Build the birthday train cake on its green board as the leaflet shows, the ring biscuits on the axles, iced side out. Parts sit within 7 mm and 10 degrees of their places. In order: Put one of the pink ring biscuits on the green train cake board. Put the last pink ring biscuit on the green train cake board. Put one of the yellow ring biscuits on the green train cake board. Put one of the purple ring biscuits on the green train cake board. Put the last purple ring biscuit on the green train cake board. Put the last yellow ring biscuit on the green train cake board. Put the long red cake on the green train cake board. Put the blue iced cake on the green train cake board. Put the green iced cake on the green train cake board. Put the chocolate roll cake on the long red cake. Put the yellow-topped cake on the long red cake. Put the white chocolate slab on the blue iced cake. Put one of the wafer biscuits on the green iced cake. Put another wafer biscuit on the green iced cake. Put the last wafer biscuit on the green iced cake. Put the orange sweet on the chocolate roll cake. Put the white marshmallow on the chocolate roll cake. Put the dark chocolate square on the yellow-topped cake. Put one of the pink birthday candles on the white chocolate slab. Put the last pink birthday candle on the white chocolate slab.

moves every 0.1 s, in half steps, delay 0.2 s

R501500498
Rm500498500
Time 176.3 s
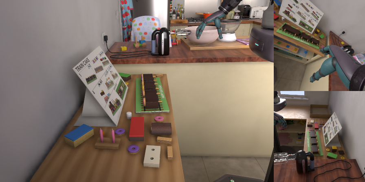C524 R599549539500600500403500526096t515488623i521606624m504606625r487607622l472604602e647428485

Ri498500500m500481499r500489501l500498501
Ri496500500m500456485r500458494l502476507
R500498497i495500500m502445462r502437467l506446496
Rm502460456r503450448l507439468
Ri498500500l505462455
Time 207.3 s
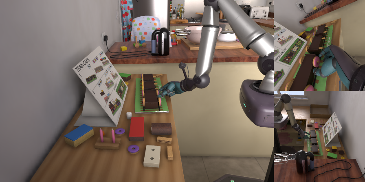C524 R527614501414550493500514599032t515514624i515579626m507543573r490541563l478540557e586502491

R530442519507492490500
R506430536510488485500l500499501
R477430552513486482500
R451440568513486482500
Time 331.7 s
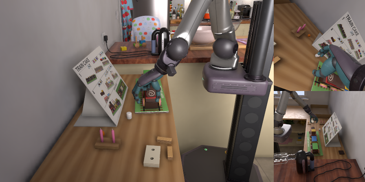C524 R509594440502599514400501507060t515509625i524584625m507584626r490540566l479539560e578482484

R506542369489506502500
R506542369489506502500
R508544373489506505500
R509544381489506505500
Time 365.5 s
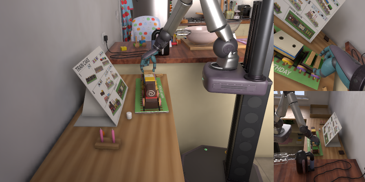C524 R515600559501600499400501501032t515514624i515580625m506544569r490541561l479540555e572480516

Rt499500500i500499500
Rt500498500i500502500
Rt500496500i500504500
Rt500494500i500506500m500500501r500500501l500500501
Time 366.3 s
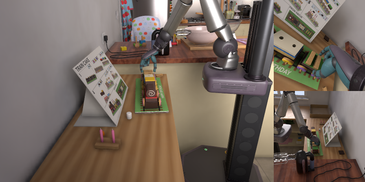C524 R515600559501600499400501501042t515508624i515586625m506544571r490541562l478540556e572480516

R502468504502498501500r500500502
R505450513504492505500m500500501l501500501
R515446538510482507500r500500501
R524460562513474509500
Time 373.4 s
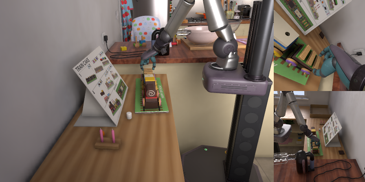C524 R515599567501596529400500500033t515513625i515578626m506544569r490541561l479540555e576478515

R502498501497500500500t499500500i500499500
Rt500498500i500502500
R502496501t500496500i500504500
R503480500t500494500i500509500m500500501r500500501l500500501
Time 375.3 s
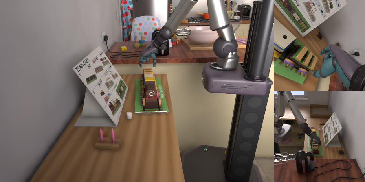C524 R515594567500596529400500500049t515504625i517592626m506544585r490540566l479539559e582476516

Rm501528503
Ri501503499m501513499
hold
R500496493t500512501i500490501m500491500
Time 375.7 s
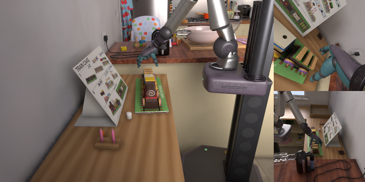C524 R515594567500596529400500500096t515488623i524605624m506598626r490540566l479539559e582476516

R485486462500498503500t500517501i500484501m500487500
R468474428499496504500t500516501i500486500m500488500
R454470396498494506500t500513500i500489500m500488500
R449470382497494508500t500514500i500487500m500488500
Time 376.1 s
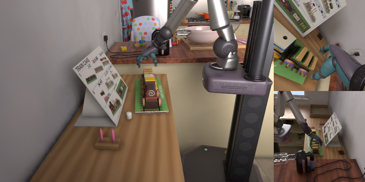C524 R515594566500596529400500500089t515495624i524599625m506599625r490540566l479539559e583475515

R448474374497494508500t500513500i500487500m500488500
R446478370495494506500t500511500i500488500m500488500
R448482367497492505500t500509500i500489500m500488500
R450486368495492504500t500507500i500495500m500493500
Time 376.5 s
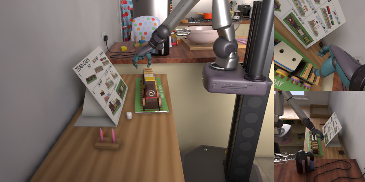C524 R506589547495596528400496497050t515515624i524579625m506581625r490540566l479539559e588474512

R454488366496492502500t500502500i500495500m500495500
R455490364496492502500t500502500i500498500m500497500
R458492364494492501500t500507498i500495499m500496499r500500499e478508482
R462494362494492501500t499500500i500499500m501500500r499500500e474510481
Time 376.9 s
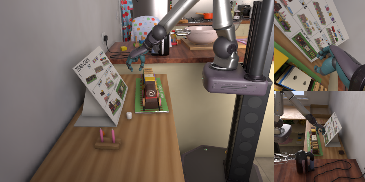C524 R496587525492596525400494493031t515524624i524570625m506570625r490540566l479539559e588474507

R466500362493494500500t501508498i499496499m500496499r500500499l500500499
R472502361493494500500t500498501i500501501m500500501r500500501l500500501
R477508360491494499500
R480512360492492497500l500500501
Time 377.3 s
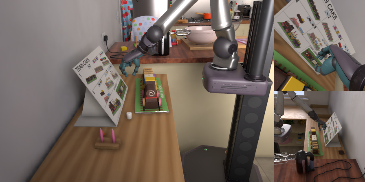C524 R490586505491597523401493489025t515527624i524566625m506568625r490540566l479539559e584475504

R484516361492494497500i500501500m500501500
R487518360494494495500
R488518359494494495500
R489520361494494495500
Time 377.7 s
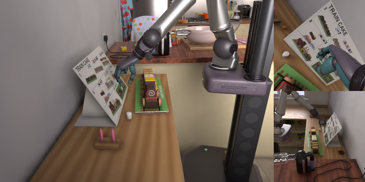C524 R485588482492598519401494486026t515526624i524567626m506567626r490540566l479539560e578479498

R487522360491494496500
R484526361491494496500
R478530363491494496500e445554450
R471536369492494497500e439562448
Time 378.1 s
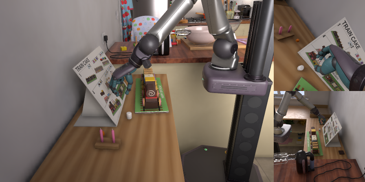C524 R482592455494599514402497482027t515526624i523568626m506568625r490540566l479539560e571484490

R458546376492496497500
R447556393490498497500
R435568426488500496500
R430572460486502495500
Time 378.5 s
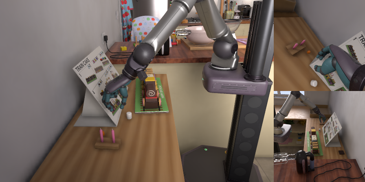C524 R478597435496599510402498480027t515526624i523568626m506568625r490540566l479539560e561494482

R439560496488504496500
R455544515488504496500
R476522520
R491510513
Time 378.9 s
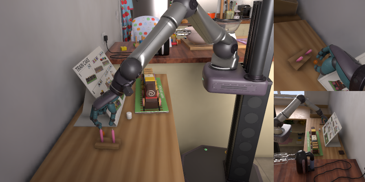C524 R466609423499600503402500480027t515526624i523568626m506568625r490540566l479539560e549508477

hold
hold
hold
hold
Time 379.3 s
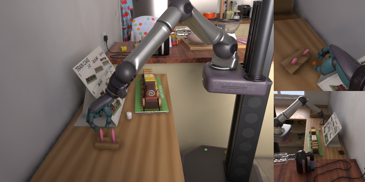C524 R462612425500600500402500481027t515526624i523568626m506568625r490540566l479539560e546510479

hold
R503508502
R504520505
R504534505
R502538504499500502500
R502528501
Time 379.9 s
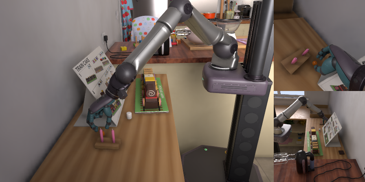C524 R462614425500600500402500481027t515526624i523568626m506568625r490540566l479539560e546511479

hold
hold
hold
hold
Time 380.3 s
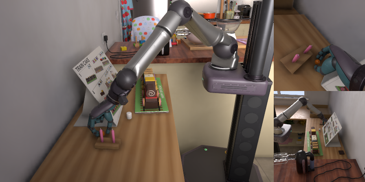C524 R463619425500600500402500481027t515526624i523568626m506568625r490540566l479539560e545513477

hold
Rt500505500i500494500m500495500
hold
Rt500505500i500494500m500495500
Rt500505500i500494500m500495500
Rt500505500i500494500m500495500
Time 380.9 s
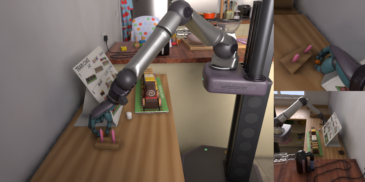C524 R462619425500600500402500481018t515530624i524562626m506563625r490540566l479539560e545513477

Rt500501500i500498500m500494500
Rt500503499i500497499m500499499
Rt500505499i500497499m500499499r500500498l500500498
Rr500500497
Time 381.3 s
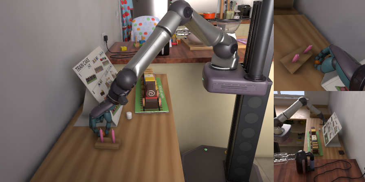C524 R462619425500600500402500481014t515530625i524559626m506559626r490540566l479539560e545513477

Rl500500498
Ri499497499r500501498l501501498
hold
R505486496503500502500
R512462484509498504500
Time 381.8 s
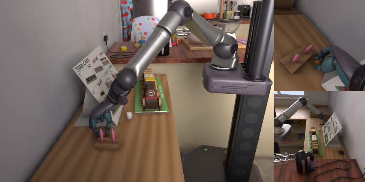C524 R463619425500600500402500481013t515531625i524559626m506560626r490541563l479540557e545513477

R530434479514498505500
R555414488511502505500
R576410515508506503500
R585414546503508502500e575408526
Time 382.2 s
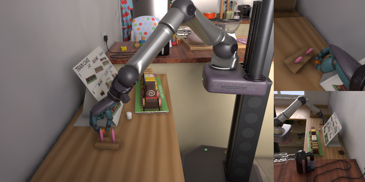C524 R465613423498600505402499481013t514531625i524558626m506560626r490541563l479540557e548511475

R584428575502510501500t502505498e575410544
R579442596498510499500
R575452608498512499500
R572456613497512498500
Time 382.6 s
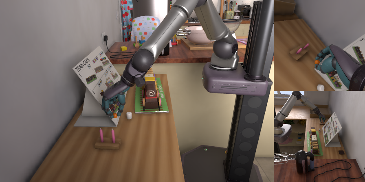C524 R478599431496600507401497485013t515531625i524559626m506560626r490541563l479540557e560496478

R572456613497512500500
R573458614497512500500
R573458614497512500500
R573460614497512500500
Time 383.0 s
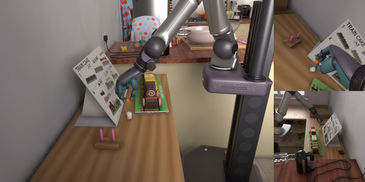C524 R490592449497600505400497492013t515531624i524559626m506560626r490541563l479540557e573484487

R573466614496514502500
R575474615496514502500
R576490611496512499500
R570506602495512497500
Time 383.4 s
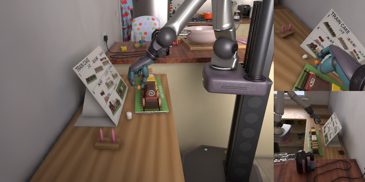C524 R500586465496600503400496498013t515531624i524559626m506560626r490541563l479540557e587476497

R557522585496510495500
R540530561497508493500
R525528537
R513518519499502494500
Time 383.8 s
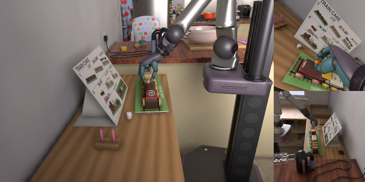C524 R513587483497600501400497506013t515531624i524559626m506560626r490541563l479540557e599472505

hold
hold
R502498501
hold
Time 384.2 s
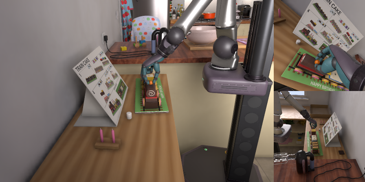C524 R515590486500600500400500507013t515531624i524559626m506560626r490541563l479540557e598472506

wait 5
R500500503
hold
Rt501504500
hold
hold
